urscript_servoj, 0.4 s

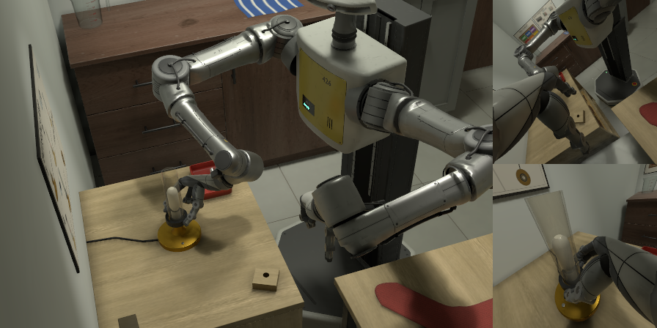R joints 91 19 -85 97 -134 113 4, 604 35 79, 68 17 -71, 24 -97 0, 53, tips 13 15 134, 26 83 136, 7 85 135, -11 47 61. L joints 118 104 -122 94 -35 91 78, 430 440 263, 0 0 -100, 28 96 0, 104, tips 9 10 133, 25 -108 136, 7 -112 135, -11 -44 71. Torso joints 598. Base. Camera 984 1162 1228, -36 -68 -64, -86 50 -5
servoj([1.5916, 0.3234, -1.4899, 1.7013, -2.3351, 1.9667, 0.0715]) # right
rq_move(125) # right
set_thumb([0.013, 0.015, 0.134]) # right
set_index([0.026, 0.083, 0.136]) # right
set_middle([0.007, 0.085, 0.135]) # right
set_ring([-0.011, 0.047, 0.061]) # right
servoj([2.0511, 1.8071, -2.1234, 1.6404, -0.6147, 1.5952, 1.3533]) # left
rq_move(0) # left
set_thumb([0.009, 0.010, 0.133]) # left
set_index([0.025, -0.108, 0.136]) # left
set_middle([0.007, -0.112, 0.135]) # left
set_ring([-0.011, -0.044, 0.071]) # left
set_torso([0.598])
set_base([0.000, 0.000, 0.0000])

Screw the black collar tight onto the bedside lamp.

servoj([1.7217, 0.1157, -1.6448, 1.2427, -1.9314, 2.0182, 0.3538]) # right
rq_move(163) # right
set_thumb([0.014, 0.029, 0.132]) # right
set_index([0.025, 0.079, 0.135]) # right
set_middle([0.007, 0.079, 0.134]) # right
set_ring([-0.011, 0.046, 0.061]) # right
servoj([2.0447, 1.8073, -2.1157, 1.6434, -0.6151, 1.5928, 1.3563]) # left
set_index([0.026, -0.112, 0.135]) # left
set_base([0.000, 0.000, -0.0001])
